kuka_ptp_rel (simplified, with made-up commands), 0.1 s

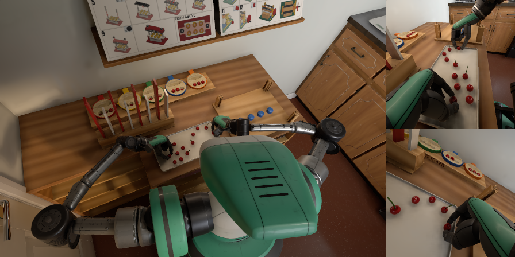R joints 102 60 -94 137 51 -70 82, 449 -91 21, -2 15 -99, 99 10 -1, 5, tips 15 33 124, 16 62 126, 7 44 73, -10 40 65, -21 39 59. L joints 84 84 -81 127 121 -48 -9, 376 145 21, -41 -39 -82, -69 73 0, 5, tips 15 -31 124, 16 -60 125, 7 -43 72, -10 -40 64, -21 -40 58. Torso joints 153. Base. Camera -6 211 923, 47 -20 -86, -24 -97 9

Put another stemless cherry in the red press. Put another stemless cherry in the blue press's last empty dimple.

R: PTP_REL {A1 0.60, A2 0.07, A3 0.64, A4 0.12, A5 1.16, A6 -0.46, A7 -0.34}
R: GRIP(0.0)
R: SET_middle({middle_x 0.0, middle_y 0.1, middle_z -1.3})
R: SET_ring({ring_x 0.0, ring_y 0.0, ring_z -1.2})
L: PTP_REL {A1 0.47, A2 0.20, A3 0.57, A4 0.25, A5 0.29, A6 -0.63, A7 0.60}
L: GRIP(0.0)
L: SET_index({index_x 0.3, index_y 0.2, index_z 0.9})
L: SET_middle({middle_x 0.0, middle_y -0.2, middle_z -2.3})
L: SET_ring({ring_x 0.0, ring_y -0.1, ring_z -1.7})
